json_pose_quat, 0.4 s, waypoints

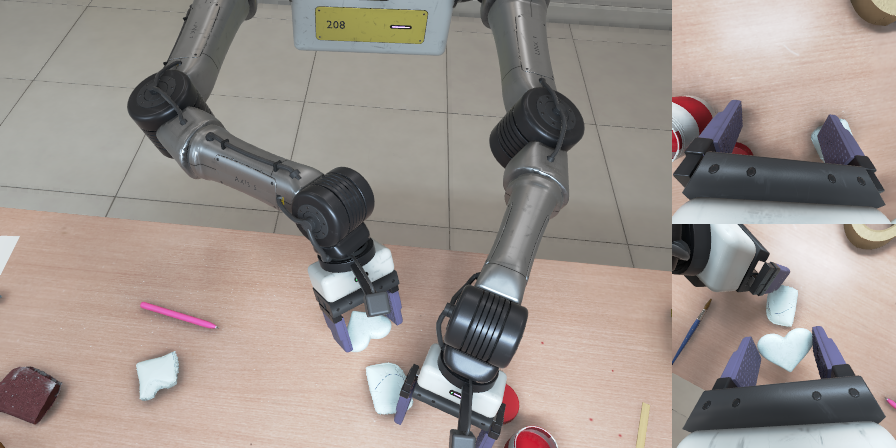R 683 11 100, 41 28 -87, 55 -83 0, 65. L 785 113 31, 36 -15 -92, -38 -93 0, 94. Base. Camera 1000 -11 726, -61 -3 -80, -6 100 0
{"right": {"position": [0.683, 0.011, 0.100], "rotation": [0.076, -0.926, -0.279, -0.244], "gripper": 0.065}, "left": {"position": [0.785, 0.113, 0.031], "rotation": [0.040, 0.962, -0.187, 0.195], "gripper": 0.094}, "base": [0.000, 0.000, 0.000]}

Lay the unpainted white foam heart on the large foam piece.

{"right": {"position": [0.697, 0.019, 0.086], "rotation": [0.076, -0.926, -0.278, -0.244], "gripper": 0.064}, "left": {"position": [0.785, 0.113, 0.029], "rotation": [0.037, 0.962, -0.188, 0.195]}}
